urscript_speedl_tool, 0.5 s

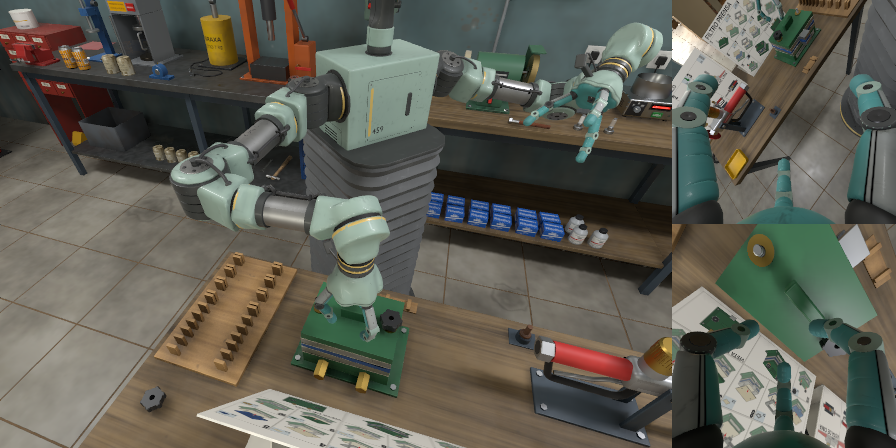R 33 564 378, 1 100 1, 100 -1 -1, 62, tips 0 -39 146, 34 19 147, -34 20 146. L 501 344 696, -61 61 -51, -64 0 77, 142, tips 0 82 147, 71 -41 147, -71 -41 147. Base. Camera 747, 0 66 75, 100 0 0

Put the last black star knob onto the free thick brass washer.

speedl(in_tool([-0.063, -0.221, 0.045, 0.00, 0.06, 0.07]), a=5) # right
rq_move(145) # right
set_thumb([0.000, 0.000, 0.000]) # right
set_index([0.000, 0.000, 0.000]) # right
set_middle([0.000, 0.000, 0.000]) # right
speedl(in_tool([0.001, 0.000, 0.001, 0.00, 0.00, 0.00]), a=5) # left
rq_move(0) # left
set_thumb([0.000, 0.000, 0.000]) # left
set_index([0.000, 0.000, 0.000]) # left
set_middle([0.000, 0.000, 0.000]) # left
set_base([0.000, 0.000, 0.000])
